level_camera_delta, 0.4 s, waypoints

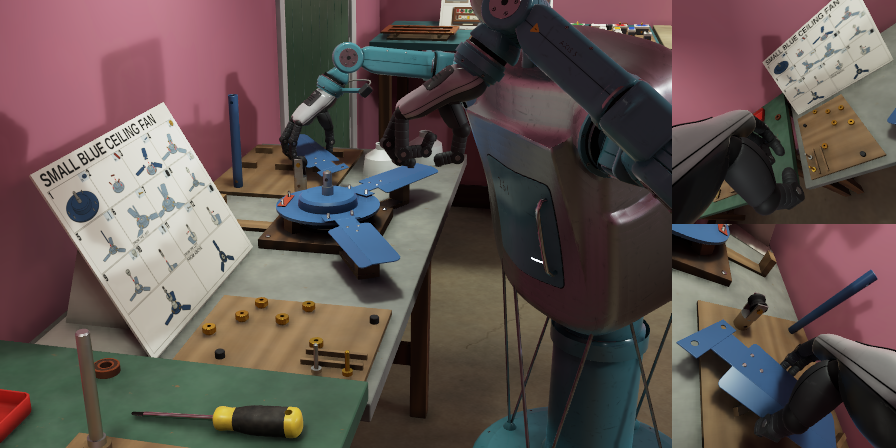R -66 558 1909, 2 99 11, -90 6 -42, 72, tips 15 3 125, 22 89 126, 4 90 125. L 107 343 1079, 0 100 0, 100 0 9, 11, tips 18 -28 106, 17 -66 108, 6 -43 74. Base. Camera 616, -1 36 93, 100 2 0

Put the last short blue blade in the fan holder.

R501482498500499500485t500508500i500494500m500499500 L500500500t500500501i500500500m500500500 B500500500
